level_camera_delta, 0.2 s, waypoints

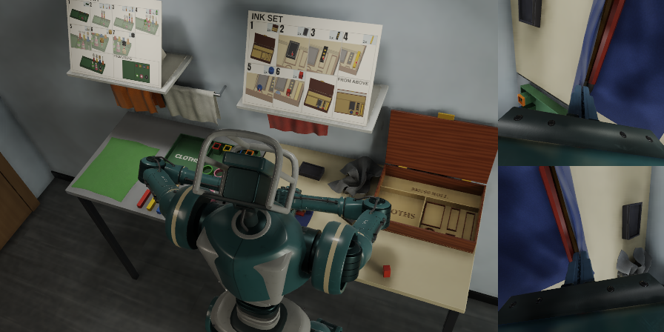R -44 1469 1070, 20 86 47, 35 -51 78, 2. L -183 1469 1130, 21 86 47, -34 52 -79, 2. Base. Camera 1512, -11 75 65, 99 15 0

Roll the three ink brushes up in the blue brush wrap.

R497504492508500496501 L497504492508500496502 B500500500
